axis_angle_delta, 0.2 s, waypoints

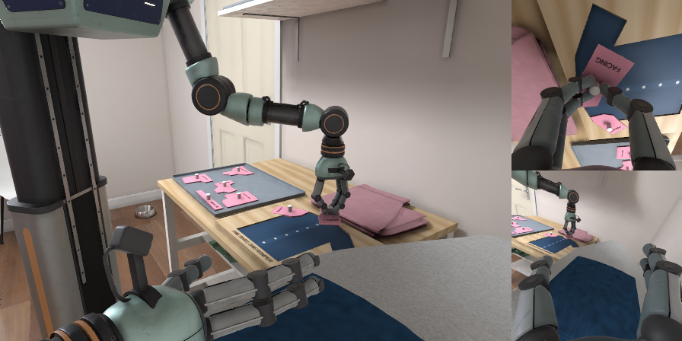R 428 -309 254, 42 90 -7, 87 -39 29, 126, tips 0 -75 146, 12 74 147, -12 74 147. L 492 260 87, 0 2 -100, -83 -56 -1, 5, tips 0 12 146, 12 -10 146, -12 -10 147. Base. Camera 516 -601 457, -24 92 -30, 97 25 -1

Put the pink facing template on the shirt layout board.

right position: 0.0 0.0 0.0; rotation: -0.61 -0.75 0.27 0.1
left position: 2.4 -3.0 -0.6; rotation: 0.04 -0.15 0.99 3.6; gripper: 0.0; thumb: 0.0 -0.3 -0.1; index: 0.0 0.1 0.0; middle: 0.0 0.4 -0.1
base: 0.0 0.0 0.0
